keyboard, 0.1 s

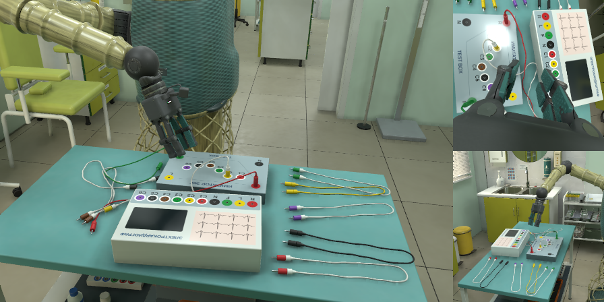R -110 492 924, 42 88 -23, -48 0 -88, 44. Camera 664, 1 48 88, 100 -2 0

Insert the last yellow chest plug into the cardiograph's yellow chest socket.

> a22 r1 s4 i1 q6 j3
